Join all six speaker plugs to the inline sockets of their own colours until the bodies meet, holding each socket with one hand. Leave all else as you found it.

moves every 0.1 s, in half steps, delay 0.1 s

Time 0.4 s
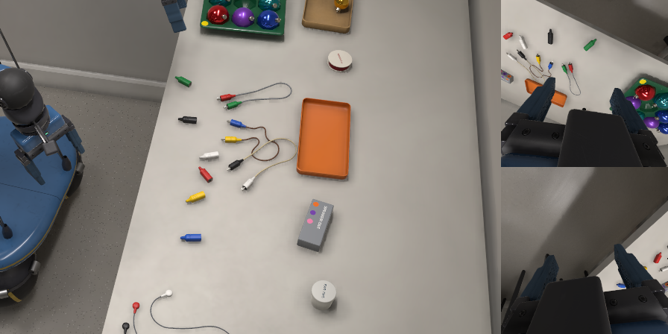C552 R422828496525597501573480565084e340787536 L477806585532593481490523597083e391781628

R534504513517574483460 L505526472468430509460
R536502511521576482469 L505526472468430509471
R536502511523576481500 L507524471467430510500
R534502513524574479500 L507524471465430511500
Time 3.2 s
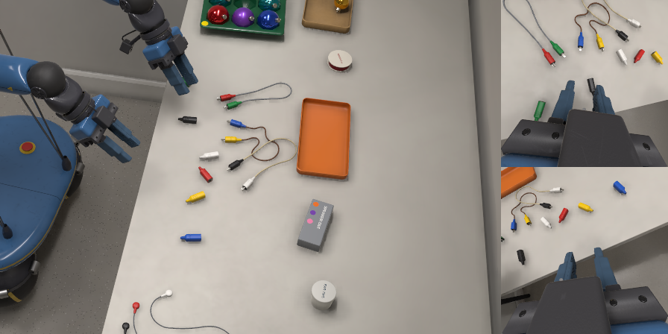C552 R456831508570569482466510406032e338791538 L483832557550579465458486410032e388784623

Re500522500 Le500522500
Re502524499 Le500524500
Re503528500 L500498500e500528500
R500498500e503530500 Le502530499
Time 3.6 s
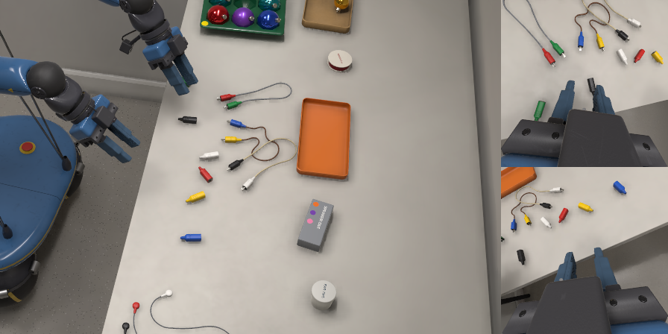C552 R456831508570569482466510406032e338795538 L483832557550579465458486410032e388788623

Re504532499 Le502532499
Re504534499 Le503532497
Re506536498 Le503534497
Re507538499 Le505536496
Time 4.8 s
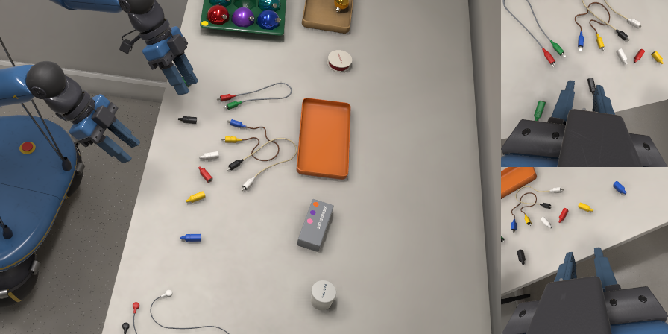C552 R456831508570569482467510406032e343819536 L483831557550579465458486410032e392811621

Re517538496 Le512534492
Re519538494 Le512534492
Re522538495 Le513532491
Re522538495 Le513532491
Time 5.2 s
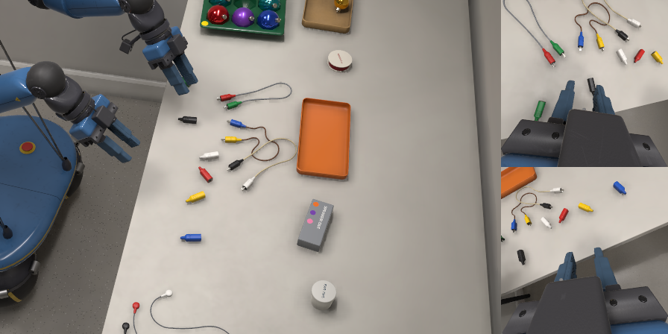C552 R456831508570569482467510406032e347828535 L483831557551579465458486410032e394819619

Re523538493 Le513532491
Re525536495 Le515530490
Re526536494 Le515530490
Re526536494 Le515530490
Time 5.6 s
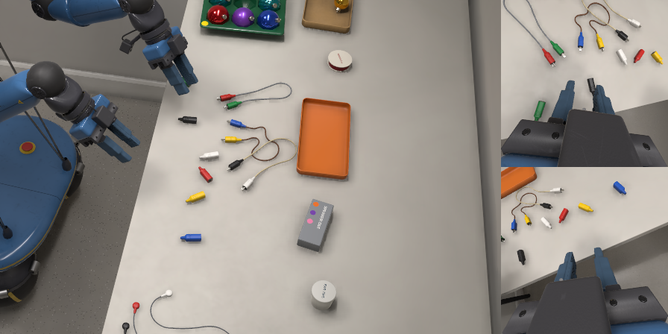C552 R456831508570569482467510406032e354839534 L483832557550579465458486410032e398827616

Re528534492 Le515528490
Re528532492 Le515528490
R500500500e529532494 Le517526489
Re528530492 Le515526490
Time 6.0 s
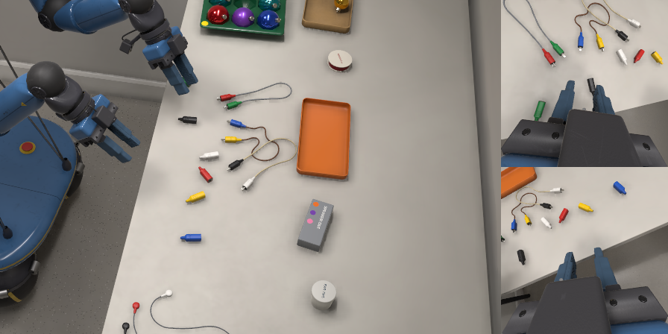C552 R456831508570569482467510406032e358844532 L483831557551579465458486410032e401832615

Re526524494 L500500500e513520491
Re520520496 Le510516494
Re517516496 Le509514495
Re515514495 L500500500e509512495
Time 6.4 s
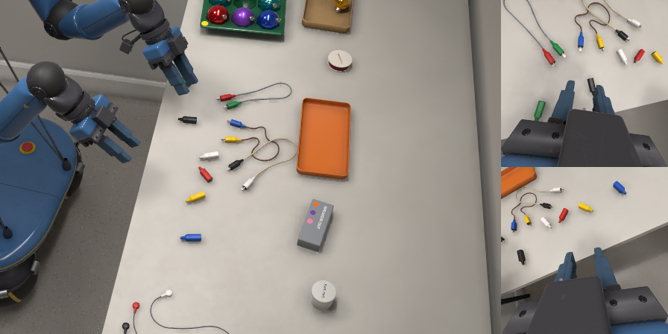C552 R456831508570569482467510406032e364850531 L483832557550579465458486410032e404837613

R500502500e513512497 Le506510495
Re509510498
hold
Re504506499 Le502504499
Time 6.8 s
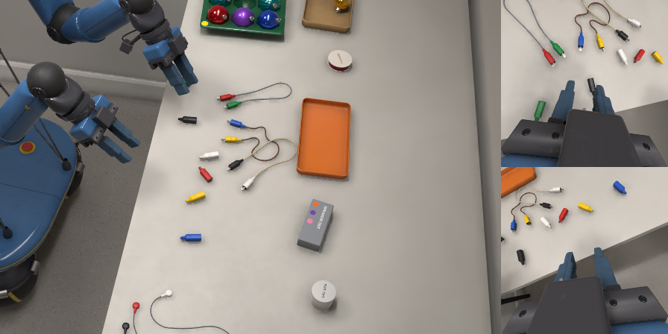C552 R456831508570569482467510406032e367853530 L483832557550579465458486410032e405839611

hold
hold
hold
R503500500 L499502498500498500500
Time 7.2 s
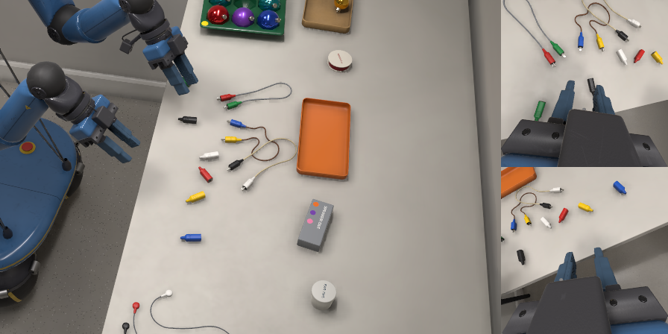C552 R456831508570569482467510406032e368853530 L483831557550579465458486410032e406839611

R522504505498488507500 L496506493505490503500
R547506509495476515500 L494512481511478509500
R572508510490464519500 L494518471515466511500
R588512514491454521500 L493520467518460509500
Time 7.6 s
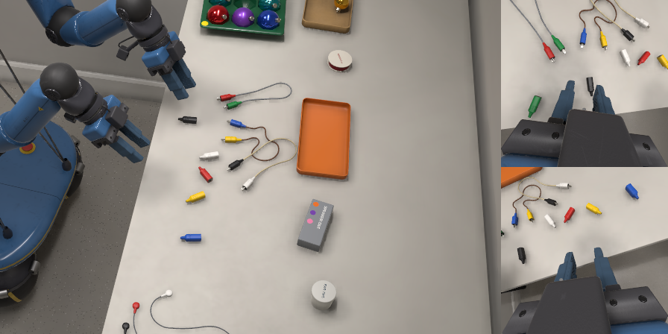C552 R464832509566574489478505402032e374851529 L483833554550583475470490405032e406838608

R594510515493450519500 L491514471516464507500
R592508516491448518500 L492510478512472505500
R591508517495448515500 L495504488507486502500
R591508517498448513500
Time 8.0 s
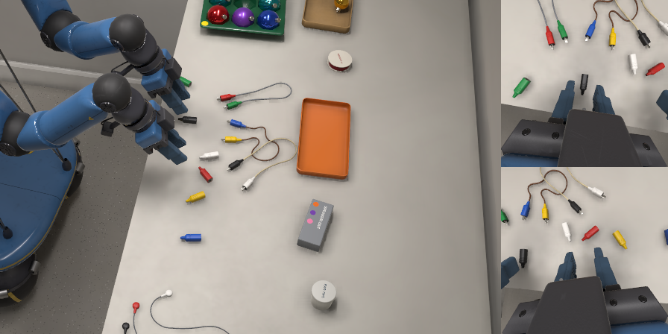C552 R487835513553584510522498402032e396836522 L481836548550587497495500400032e406831596

R591506514498448510500 L498500501
R588506514500448506500 L498500501500500500500
R574504513501454502500
R557502509502464499500
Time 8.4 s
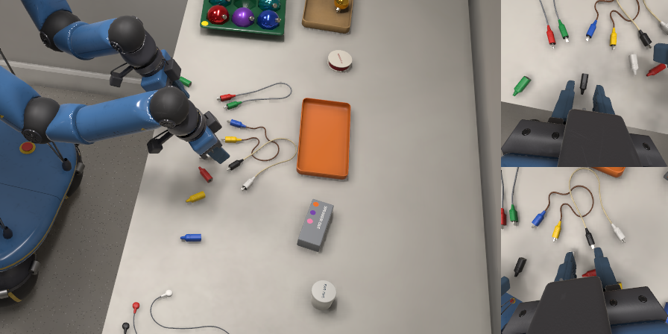C552 R504836516542587527554500416032e408822519 L481836548550587498495500400032e406831596

R535500504502480499500
hold
hold
hold
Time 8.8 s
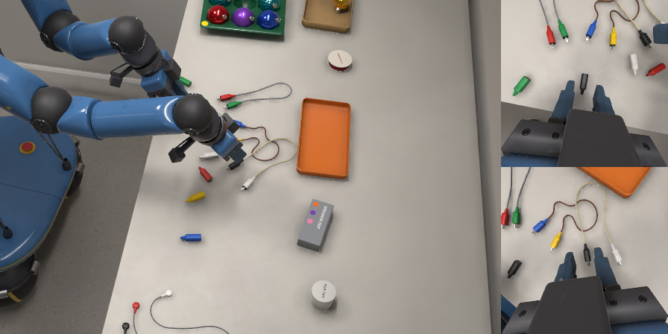C552 R511836517538586533564501424032e415811517 L481836548550587497495500400032e406831596

R503518503 L504518499
R508534506498498501500 L510534499
R512542508 L513542500
R511540509 L514542498
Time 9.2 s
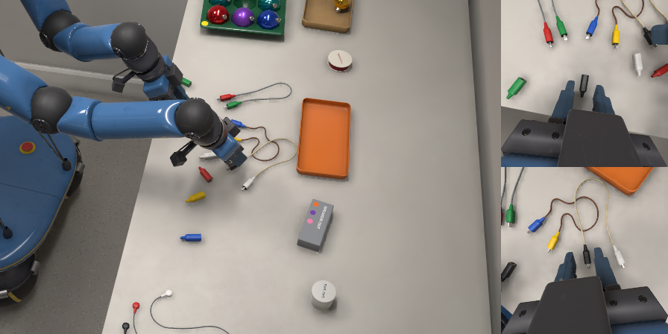C552 R512841518537587533565500424032e415811518 L482841548550587498495500400032e405832597

R506534508 L510534499
R504522505 L506522500
R501510502 L503510500499498498500
hold
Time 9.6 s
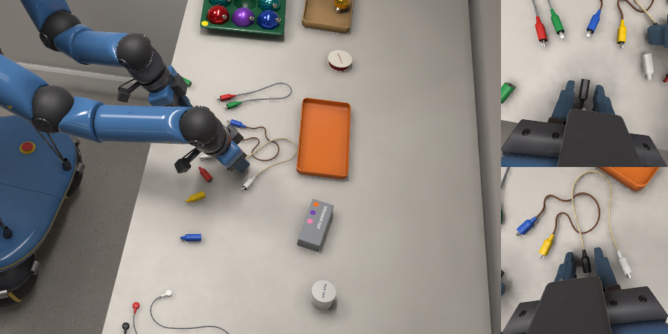C552 R513848519537587532565500424032e415812519 L484848548550586498495500400032e404834599

hold
R500498500499500498468 L500500500500500500468
hold
hold
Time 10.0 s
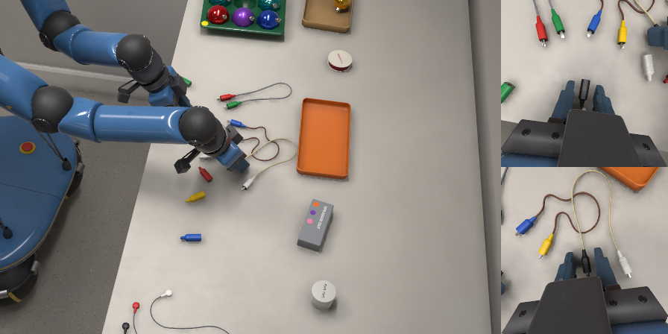C552 R513848519538587532565499424032e415812519 L484848548550586498496500400032e404834599

hold
hold
R500500500
hold
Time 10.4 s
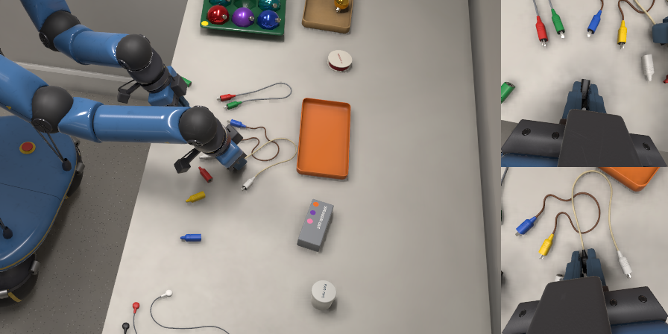C552 R513848519538587532565500424012e415812519 L484848548550586498496500400013e404834599

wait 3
R500498500 L500498500
R500488500 L500486500
R500476500 L500470500500504500500
R497462503 L497462500499518496500
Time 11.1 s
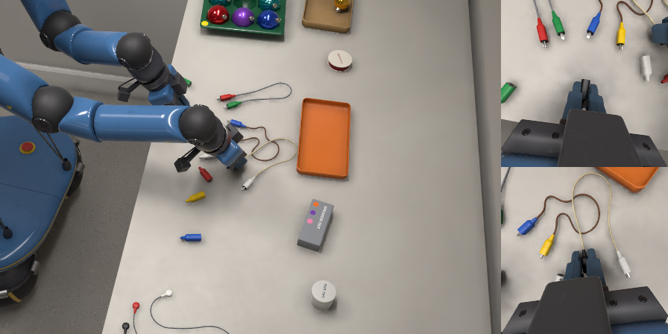C552 R513846519538587532565500424012e415812519 L484845548550586497494500400013e405833599

R495454504 L496464498499532490500
R491456505 L495478497500540484500
R490464503 L495492494500544482500
R494480502 L495500497500544479500
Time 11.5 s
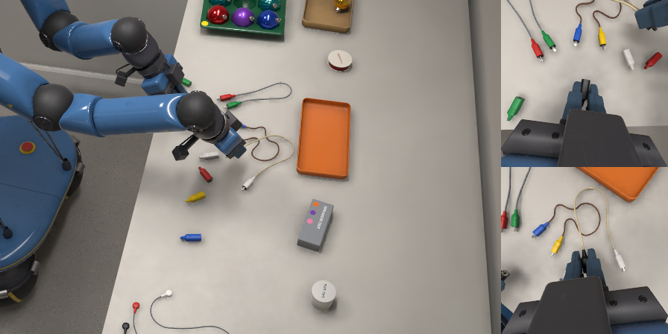C552 R512836520538587532565499424012e416811519 L483840547556581481466502406013e402837603

L495498497502542477500
L495498497503534479500
L496498498501526483500
L499500498501514492500
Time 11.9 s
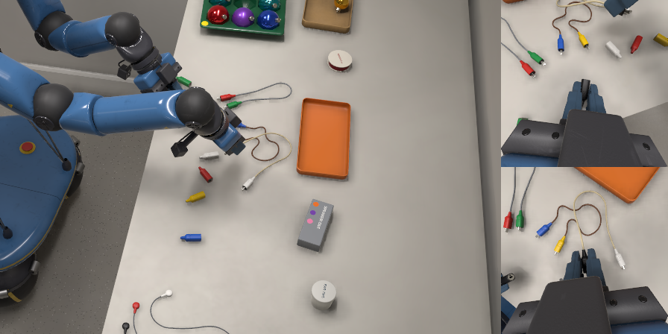C552 R512836520538587532565500424012e416810519 L482840546561572467443510419013e398843609

L499500498500504497500
hold
hold
R498500501507510505500 L507498499508506491500
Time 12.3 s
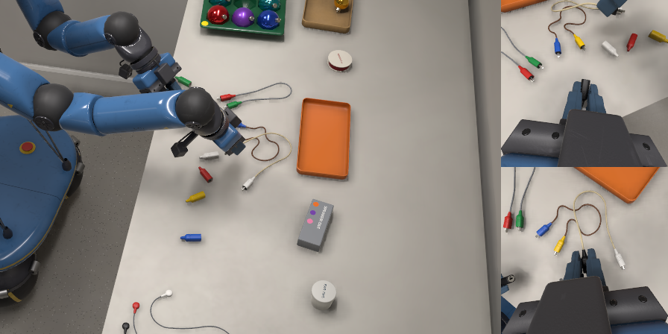C552 R512836520538587532565500424012e416810519 L482840546561571465442511420013e397844610

R500500503511522509500 L513494497520512480500
R504502505513530512500 L516492494529518473500
R505502506516536515500 L520490493534520466500
R502502506518540518500 L523490493537520466500
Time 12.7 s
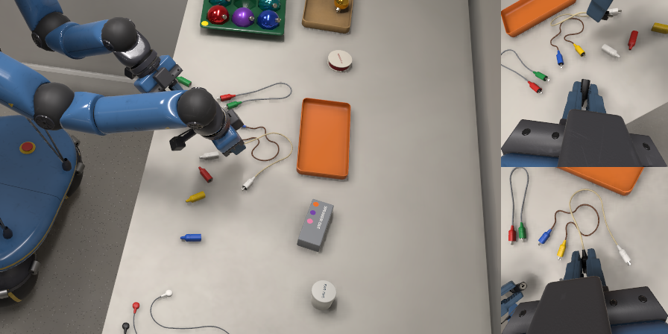C552 R512836520537587533550511414012e416810519 L485839545569566470437534430013e397843609

R502500506518542518500 L522490492540520466500
R504502505516542518500 L522488492541518465500
R504502505516540518500 L520490493541516468500
R502502506517540517500 L520490493541516468500
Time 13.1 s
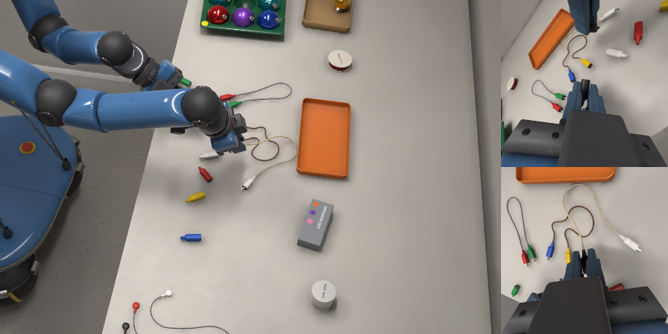C552 R513837522535588533517528406012e417808519 L491837543581554478442568456013e395843607

R502502506517540517500 L523488493544514468500
R505502506516540518500 L522488492545512470500
R505502506516540518500 L519488492545510470500
R502502506516542518500 L520488493546510471500
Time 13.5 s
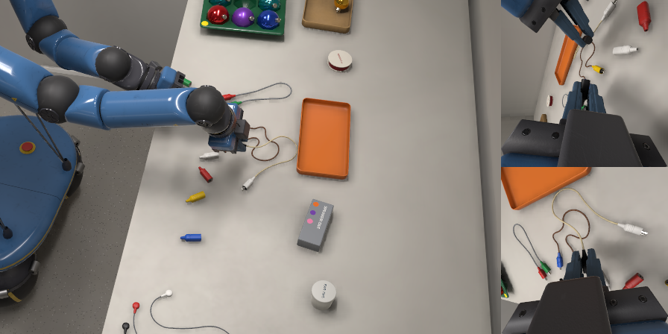C552 R514838523533588533479541411012e419805520 L496834541591538486461592493013e394843605

R502502506514542517500 L520488493546508471500
R502502506514540517500 L519488492546506471500
R504502505516540518500 L519488492548504473500
R505500506516542518500 L519488492549502474500
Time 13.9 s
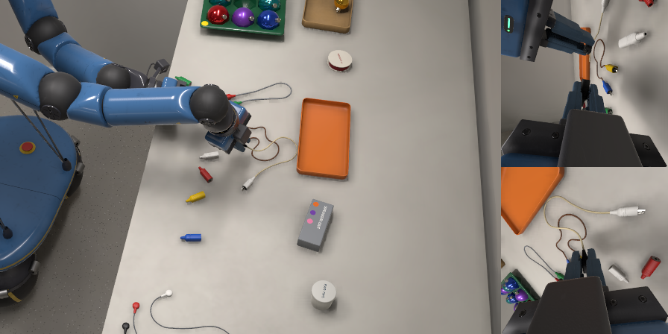C552 R515838524531589533450545426012e420804520 L500832540597524491479595525013e394842603

R502502506514542517500 L519488492549502474500
R502502506514540517500 L520486493549500474500
R504502505514540517500 L519488494547498475500
R504500505510534515500 L515490493541496481500
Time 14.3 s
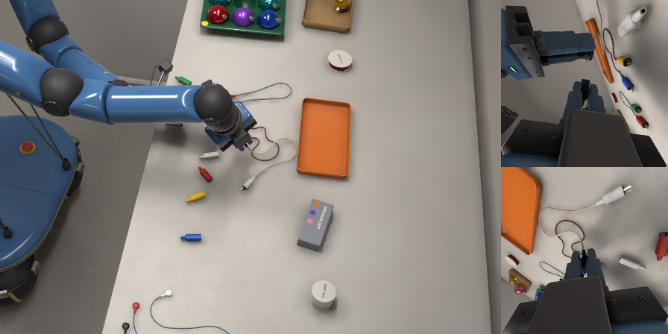C552 R516839525530589534424544452012e421801521 L505829538600506497497580559013e396840601

R503502503508526512500 L510492494531496484500
R501500502505514506500 L505494496516498491500
hold
hold
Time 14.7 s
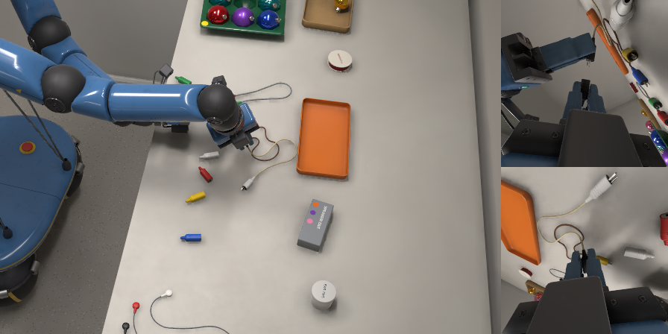C552 R516839526529590534415540467012e422799521 L507828537600497499503567574013e397837598

R499498498500500500500
R498496501
R492488509
R485480516
R486484514
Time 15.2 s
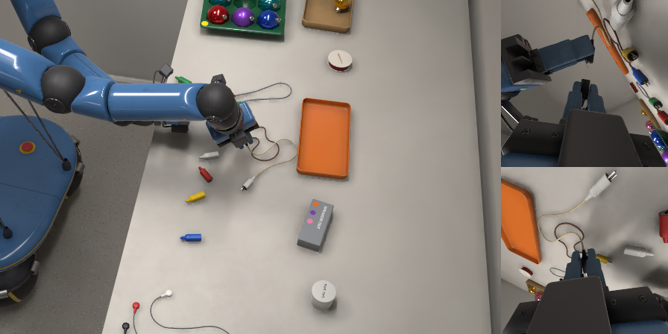C552 R516838527529590534414540467012e421800522 L507828537600497499503568574013e397837598

R492492509
R495496504
R497496503
R497496503
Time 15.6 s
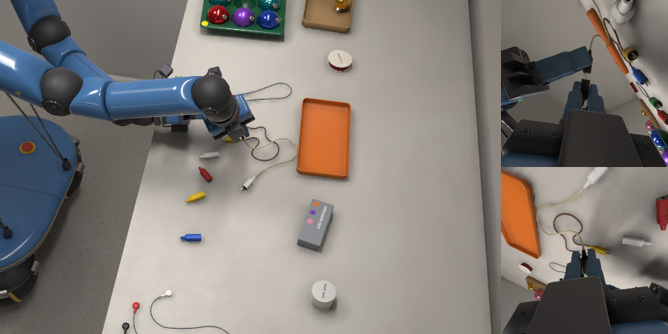C552 R513836529529590534415540467012e420803523 L507828537600497499503568574013e397837598

R495496504
R495494507
R495494507500500500500
hold
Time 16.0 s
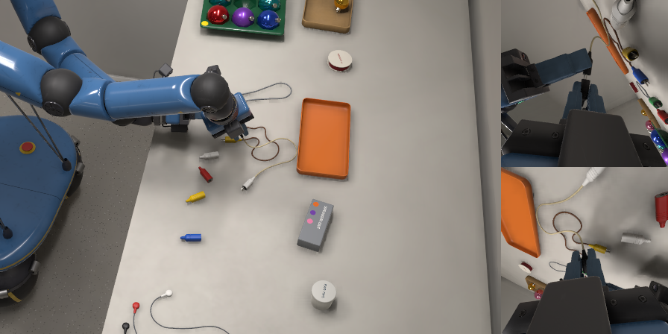C552 R513835529529590533414540467012e420804523 L507828537600497499503568574013e397838598

R497496503
hold
hold
R495494507
R492490509
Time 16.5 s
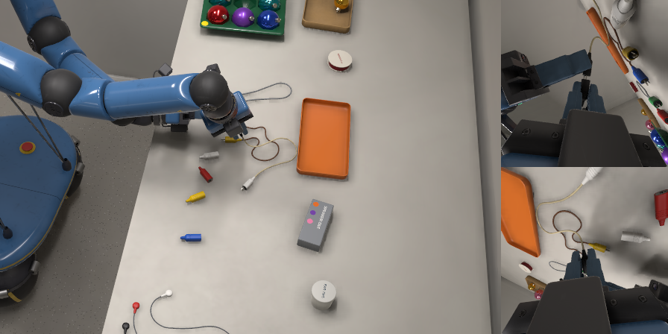C552 R513835530529590533414540467012e420804523 L506827537600497500503568574013e397838598

R491490511
R491488511
R490488513
R490488513
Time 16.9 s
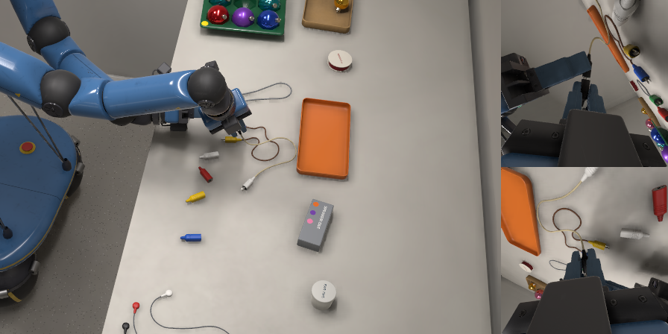C552 R512833530530590532414540468012e419805524 L506827537600496500503568574013e397838599

R491490511
hold
R495496507 L507508496
R501502502
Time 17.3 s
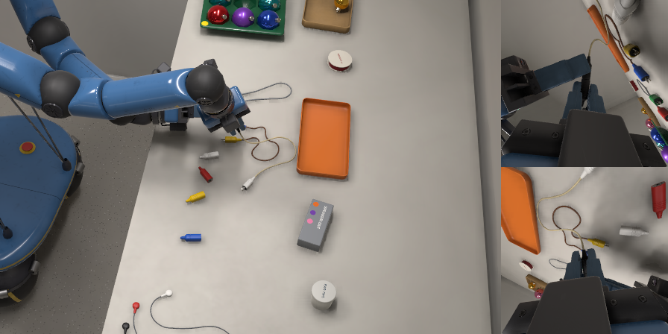C552 R511833531530590532414540468012e419806524 L506827537600496500503568573013e397838599

R505504496
R506504495
R503502495
hold
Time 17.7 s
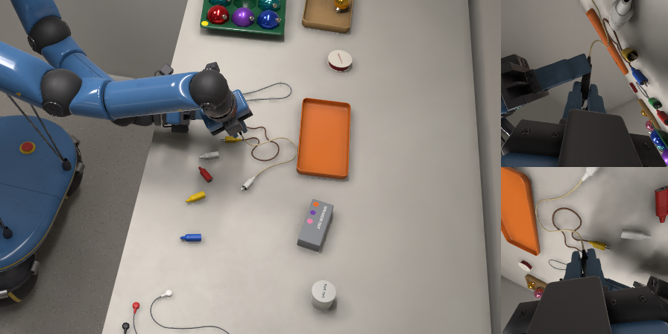C552 R512834530529590534414540467012e420804523 L507828537600497499503568574013e397837598

hold
hold
L498498501500500500513
hold
hold
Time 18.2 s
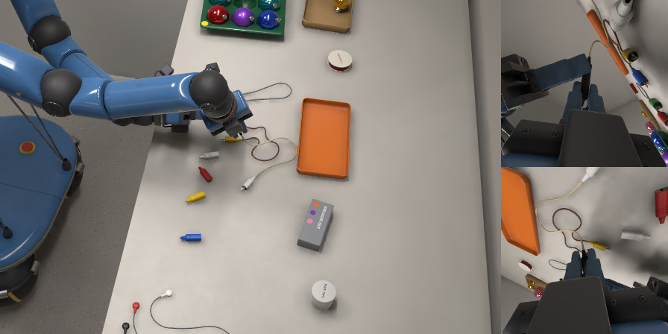C552 R512834530529590534414540467012e420804523 L507828536600497498503568574013e397837598

hold
hold
R500500500
hold
hold
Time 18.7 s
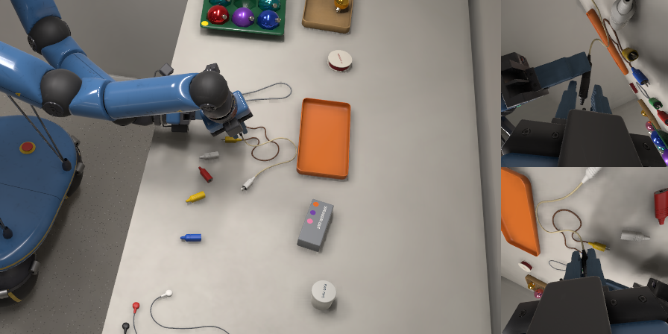C552 R512834530529590534414540467012e420804523 L507828537600497499503568574026e397838599

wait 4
R500500500497494497500
R503502497492480491500
R506504495490466485500
R506504492486456480500
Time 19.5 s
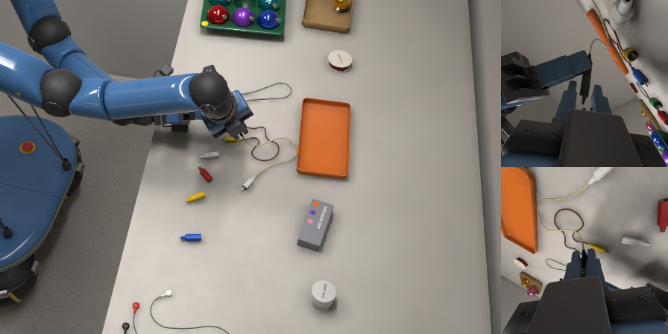C552 R513835529530589534423543453012e420804523 L507828537600497499503568574026e397838598

R508506491483450477500 L488500502
R508508491481450477500 L467500502
R508506491481450477500 L456502501488500505500
R506504492481450477500 L459504501469500513500
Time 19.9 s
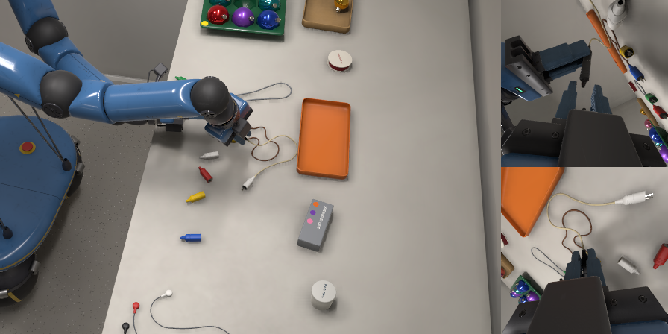C552 R515837527532589533451546426012e420804522 L502828537600498499502569573026e395839600

R508504491482450476500 L474504501456500519500
R508508491481448477500 L492504499450498524500
R508508491481448477500 L503504500447496524500
R508506491481450477500 L506502500447494524500
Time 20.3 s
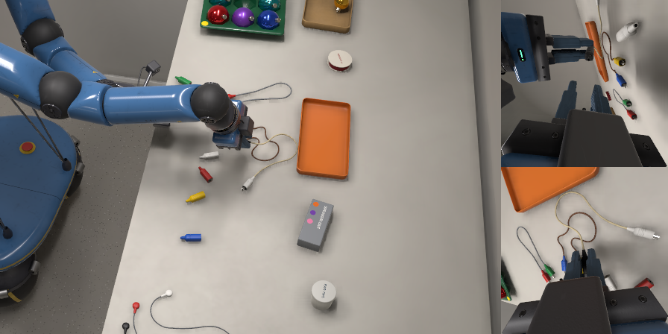C552 R517838525535587534498537407012e420803521 L498829537599515497487591540026e393840600

R506506492481450477500 L504504502448492526500
R506504492478450477500 L504502502448490526500
R508506491478450477500 L504502502448486526500
R509508492479450478500 L503504500451484526500
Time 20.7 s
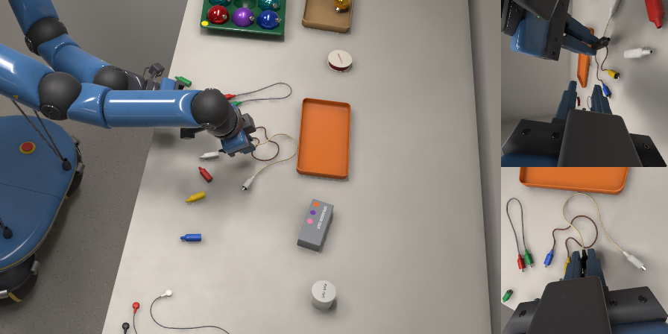C552 R519840523537587534539518410012e420803520 L499830537594533496467594500026e396838598

R508516494480456480500 L503504500451484526500
R505530493484464482500 L503502500451482526500
R503534495488476486500 L501502502454478526500
R502528499495488494500 L501502502455476528500
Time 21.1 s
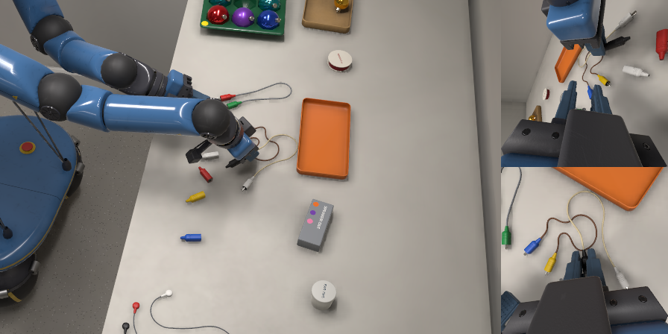C552 R520845522539586534564501423012e419804519 L500831537587549493453579461026e401834596

R500518500 L503504500455476528500
R500506500 L503502500455474528500
L501502502458470528500
L500502500459470529500
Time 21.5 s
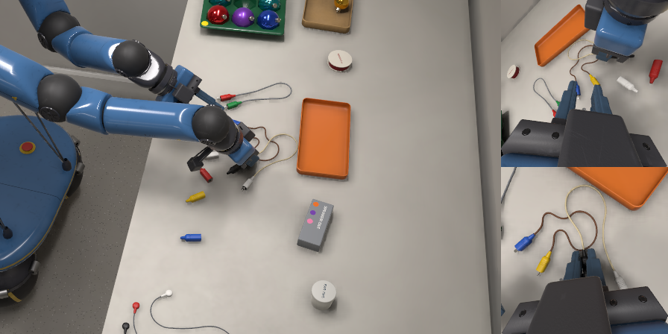C552 R520848522539586534565500424012e419804519 L500831537578562491450553431026e405831595

L500502500464472525500
L501502502471476522500
L501500502480484514500
L500498500492492506500
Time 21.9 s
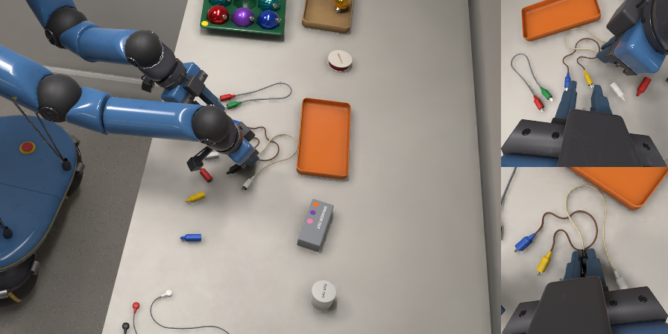C552 R520848522539586534565500424012e419804519 L500832537567573489459524412026e410826594

hold
hold
hold
R500500500500500500512 L501500502500500500510
hold
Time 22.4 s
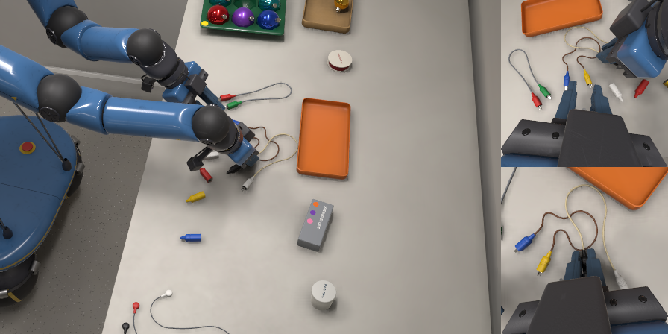C552 R520848522539586534565500424012e419804519 L500832537566574489460522411026e411825594

hold
hold
hold
hold
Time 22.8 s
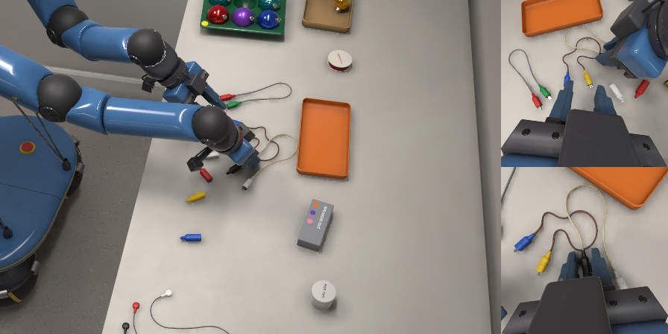C552 R520848522539586534565500424024e419804519 L500832537566574489460522411036e411825594

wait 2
R497490497 L496502495497494503500
R491470492 L491504484494484508500
R486458475496502498500 L488506471489474512500
R482454447489502493500 L486508462485464516500
